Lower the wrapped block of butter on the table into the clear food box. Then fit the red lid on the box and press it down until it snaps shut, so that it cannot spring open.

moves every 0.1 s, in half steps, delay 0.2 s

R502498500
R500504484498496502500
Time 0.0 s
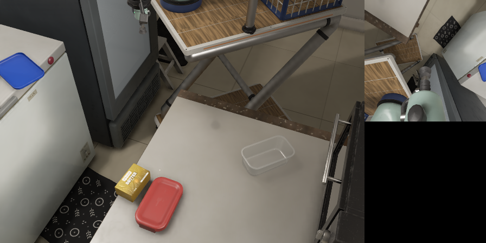C549 R469685503501600498409500458040e504569560

R500512460494492501500
R497520433490486503500
R496526415485480504500
R497528407483474506500
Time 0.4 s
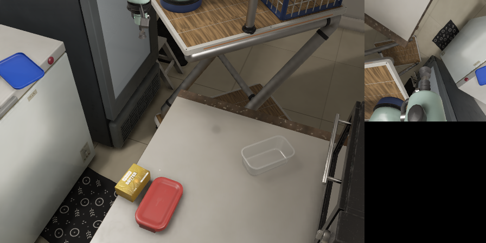C549 R469688495500600494412497453040e504572552

R496526411481472507500
R495524417479472509500
R497524421478472511500
R499522423480472511500
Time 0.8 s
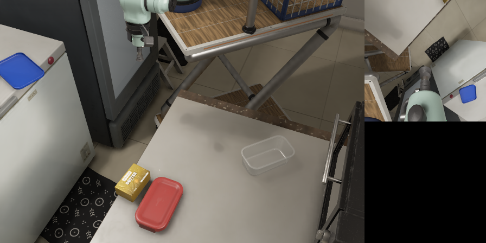C549 R468694477497598482422487439040e503577542

R498520425480474511500
R496520427480474513500
R498520429480472515500
R498522429482474516500
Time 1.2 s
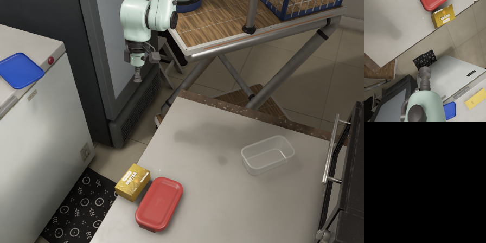C549 R467700457494594466440469426040e500585530

R498522429482474516500
R496520427481474518500
R496520425481476518500
R497524421481476520500
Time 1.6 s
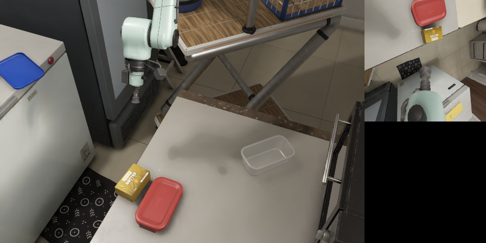C549 R466705440491587452461452421040e498593521

R496526415481476520500
R496532413483478520500
R496544415483480520500
R498558425486484516500
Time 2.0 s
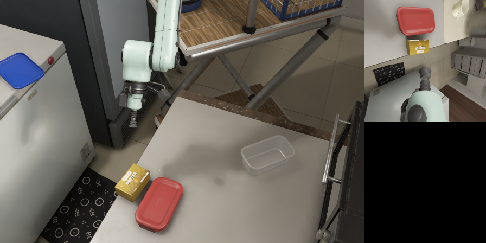C549 R465712421489579439483438423040e497605511

R498572441490490511500
R499572464495494507500
R500560484
R501536496
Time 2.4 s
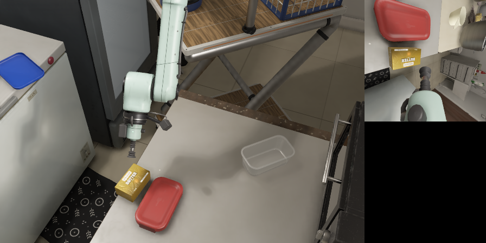C549 R464727408488573433496432426040e498623500

R502512502
R501500504
hold
hold
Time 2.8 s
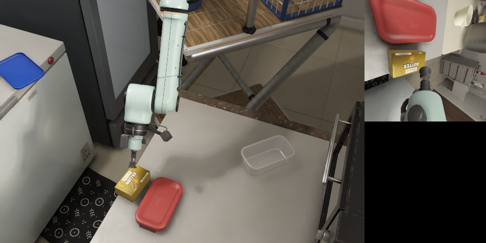C549 R464732407487573433496432427040e498627498

hold
hold
R501494504
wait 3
R500504502508500499500
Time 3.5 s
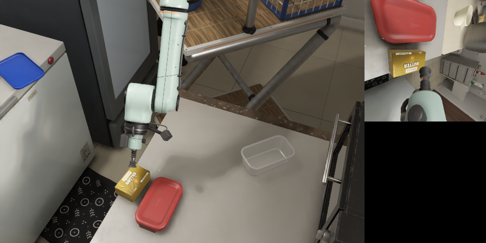C549 R464732407487573433496432427040e498627498

R498512500519500497500
R498516500527500496500
R498516500533500494500
R500516500537500493500e473526492
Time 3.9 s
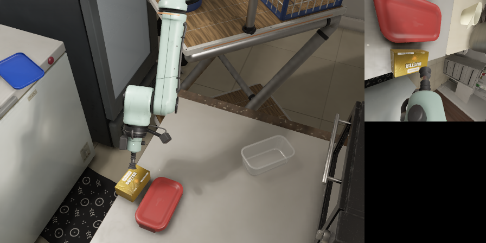C549 R464734407489579440495440421040e497628498

R500516500537502493460e469534490
R498514502535502495500
R498516502535500495500
R500516500537500495500
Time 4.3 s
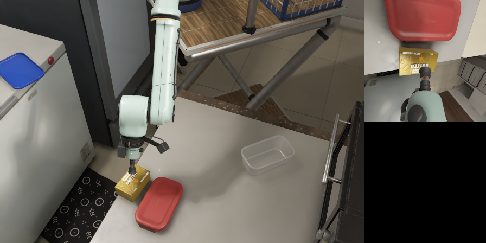C549 R463739406493594468492467406040e491637495

R502518500535500495500
R500522502527500496500
R499522504519500497500
R501520504
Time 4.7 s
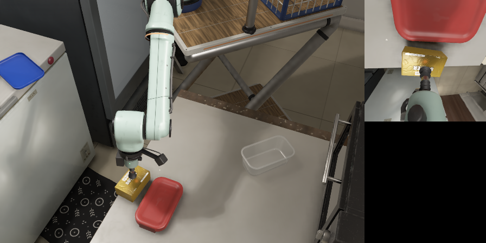C549 R463744406496600492491492401000e487653492

R501516504502500498500
R502506502
R502506502
hold
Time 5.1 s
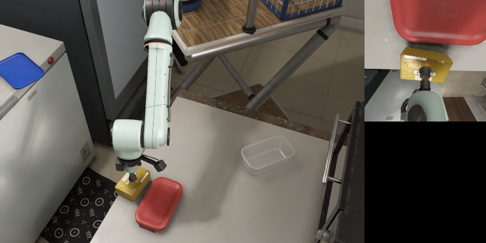C549 R463747406498600496491496400000e486659491

hold
R502488502
R502468502
R508434503500502502500
R520408505500506500500
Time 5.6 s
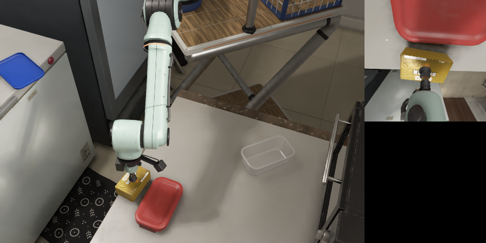C549 R463745406498600497491496400000e486656492

R539404507500510500500
R559416512500514500500
R578438517500516500500
R592458521500516498500
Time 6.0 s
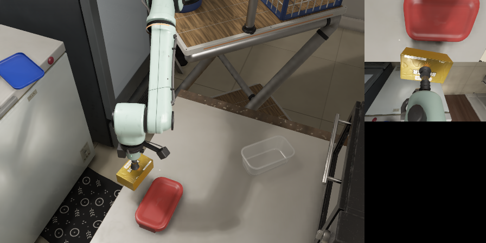C549 R469728408497600497485496401000e492639494

R600478522500518498500
R602490522500518500500
R604498523502518500500
R604498523502520500500
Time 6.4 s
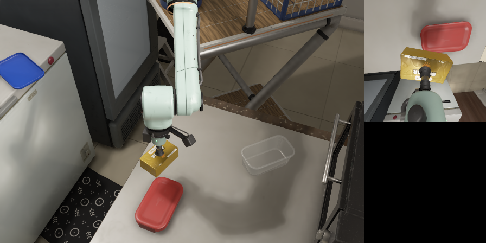C549 R490720412498600497472496404000e505629498

R602498520500520500500
R602498520500520500500
R604500523500520498500
R602498522500520498500
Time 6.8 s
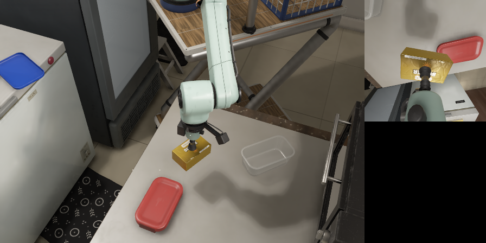C549 R510721416497600498459497409000e516627500

R602498522500520500500
R604498523500518500500
R602498522500516500500
R602500522500514500500
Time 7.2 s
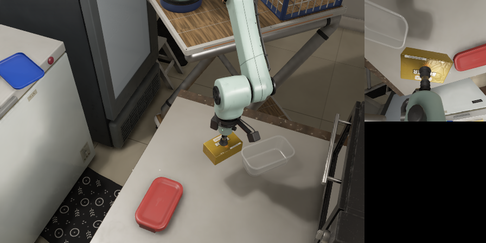C549 R535721421498600499444498417000e533626505

R602502522500514500500
R596506521500512500500
R572516516
R545524510500502500500
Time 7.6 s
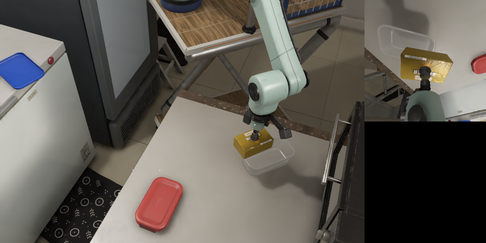C549 R558722426498600499435498424000e545630509

R522514505
R506502503
hold
hold
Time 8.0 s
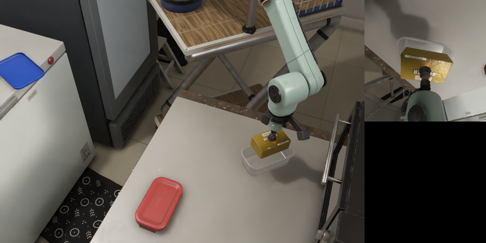C549 R567726428497600499434498425000e548633509

hold
hold
hold
R500498500
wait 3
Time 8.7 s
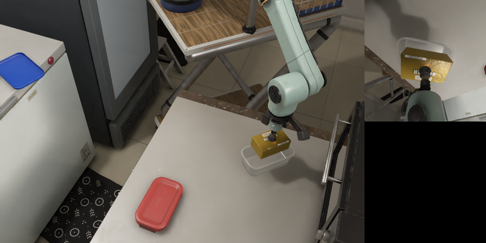C549 R566726428498600499434498425000e548633509

R500522502500502498500
R500548500
R500560500498502500500
R500560500
R500550502
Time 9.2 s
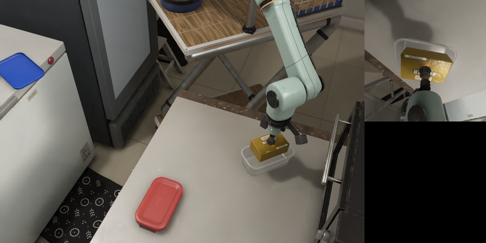C549 R566734428498600499433498426000e549639507

R500536502
R502524502500500500500
R502514500
R500506500
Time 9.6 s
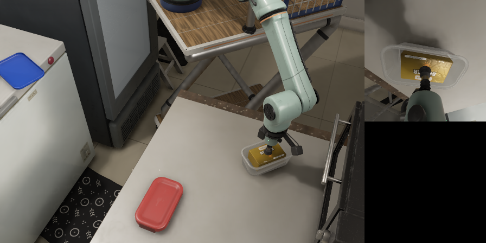C549 R566744428498600499433498426000e550646506

hold
R500500502
hold
R500502502500500500530
R500500502
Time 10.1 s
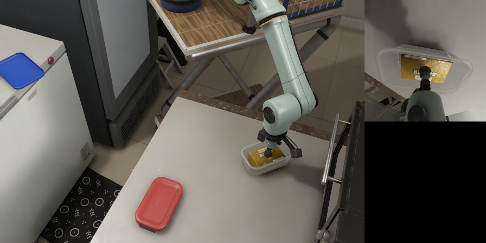C549 R566746428498600499433498426000e550646506

R500498502
R500496502
R500488502
R500466502
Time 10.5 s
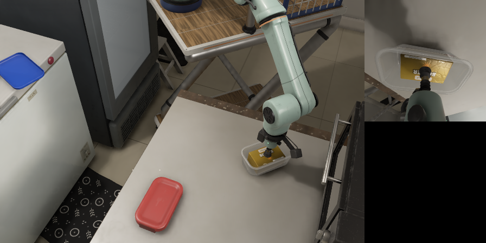C549 R566746428498600499433498426040e550646506

R496440501
R480420495494492499500
R461416487488486498500e468422510
R439434477484480498500e455430504
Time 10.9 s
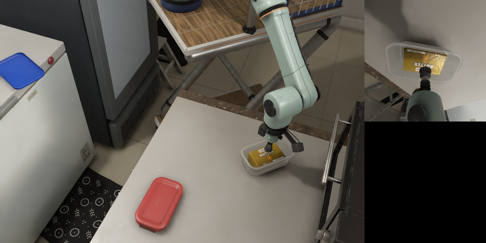C549 R565737427498600498433497425040e549641507

R421458473480476497500
R415480470478474497500
R417494470478474499500
R421502471476474501500
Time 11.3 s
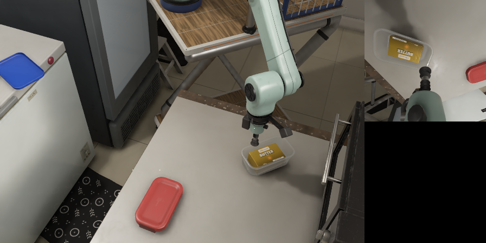C549 R548724421503598483448487415040e537624507

R423504473475474503500
R425502475475474503500
R427502476475474503500
R427504474475476505500
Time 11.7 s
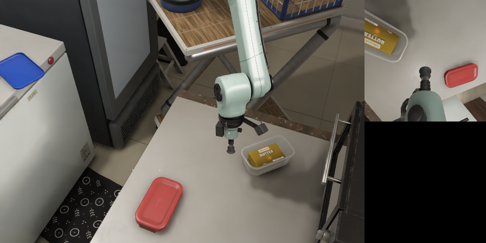C549 R531725414507594466466470411040e526621505

R425504473475476507500
R423504473475476507500
R421504473475478507500
R415504470475478509500
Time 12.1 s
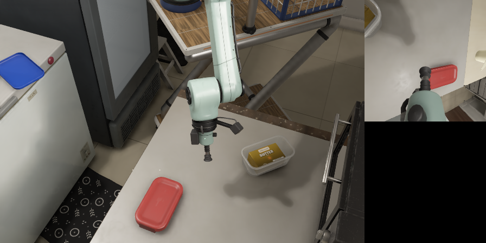C549 R514727407511586451485452413040e512621502

R411506470474478511500
R409514469475482509500
R413522470479484507500
R436528479487490504500
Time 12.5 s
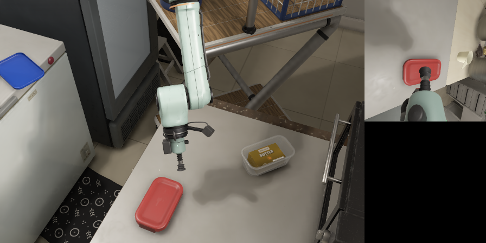C549 R497729401514578439501438422040e498624500

R463530489494496503500
R484518496
R496504501498500500500
hold
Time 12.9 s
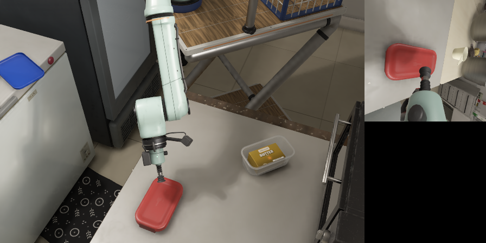C549 R485735396515573433508432427040e483633497

R502496502
hold
hold
R504496503
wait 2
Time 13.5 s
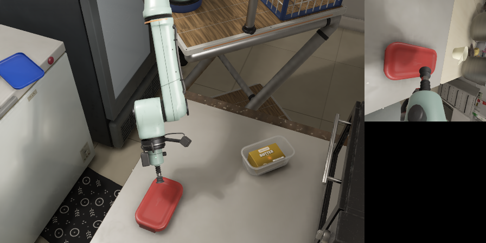C549 R484735396515573433507431428040e482633497

R502496502
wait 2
R499508504510500503500
R499520504519500507500
R499526504527502510500
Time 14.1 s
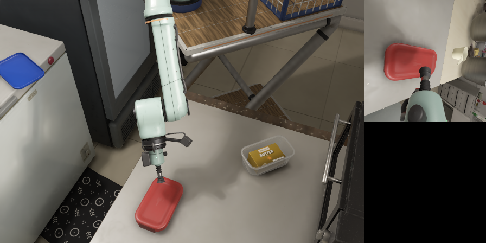C549 R485736396515573434508432427040e483634497

R501524504533502513460e526530487
R502524502534502515500e520538487
R502524502534502515500e518548486
R500526502535502513500e518560484
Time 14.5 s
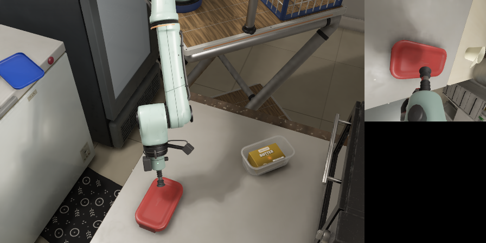C549 R484742397508587451512451414040e488641494

R500526502533502513500e518572484
R502528502527502510500
R500526502519502507500
R500522502
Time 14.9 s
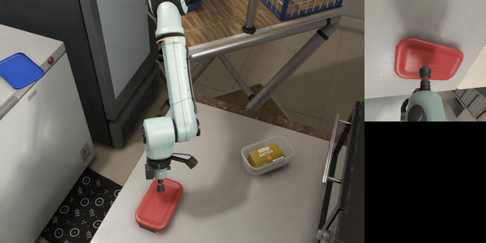C549 R485748397498597475514475404000e492655491

R502518502
R500508502
R500504502
hold
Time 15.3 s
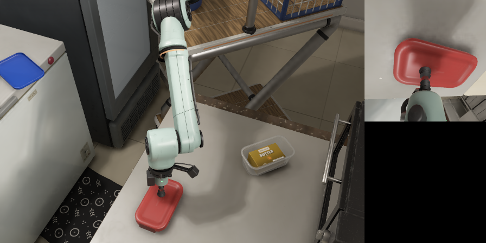C549 R484753397496598481514482403000e493662491

hold
R502486500
R502466502
R510436503500504500500
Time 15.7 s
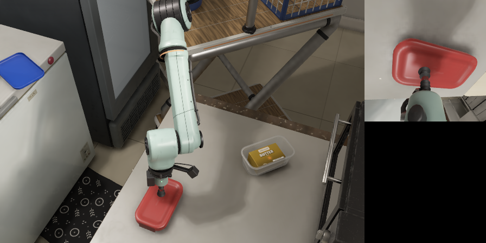C549 R484753397497598481514482403000e493661491

R519412507502508498500
R538408515502514498500
R555420524502518498500
R575440531503520496500
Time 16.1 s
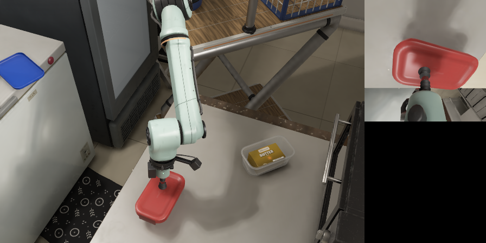C549 R486740397496598481511482402000e494651492

R588462536505522497500
R594482537505524497500
R596494538505526497500
R597498540504528499500
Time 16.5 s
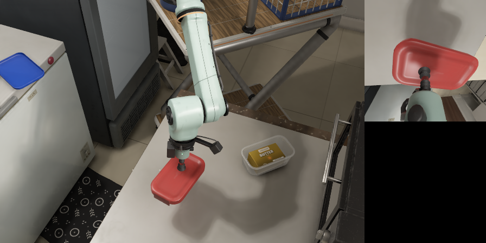C549 R504727405496599485493485401000e507633496

R597500540502528498500e560482516
R597500540502526498500
R597502540505526497500
R597500540504526499500
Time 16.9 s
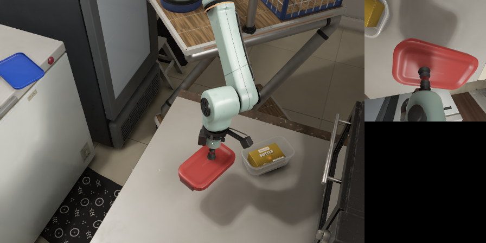C549 R526727413495599488472487405000e521629500

R595500540502526498500
R597500540502524498500
R597502540502522498500
R598504538502518500500
